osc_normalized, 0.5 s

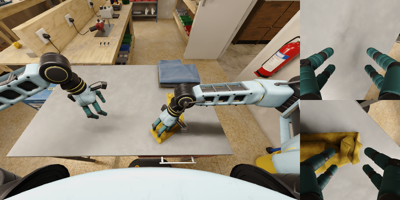R 291 -58 179, -19 27 -94, -54 77 33, 51, tips 18 -34 131, 19 33 131, -19 33 131, -19 -33 132. L 357 229 266, 0 -14 -99, -94 -34 5, 58, tips 19 37 131, 19 -37 131, -19 -37 131, -19 38 131. Base. Head 0 55. Camera 125 0 662, 57 0 -82, 0 -100 0

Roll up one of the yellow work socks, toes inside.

[-0.064, 0.078, 0.001, -0.337, -0.237, -0.001, 0.06, 0.000, 0.000, 0.000, 0.000, 0.000, 0.000, 0.000, 0.000, 0.000, 0.000, 0.000, 0.000, 0.000, 0.002, -0.001, 0.000, 0.000, 0.000, -0.04, 0.000, 0.000, 0.000, 0.000, 0.000, 0.000, 0.000, 0.000, 0.000, 0.000, 0.000, 0.000, 0.000, 0.000, 0.000, 0.000, 0.000]
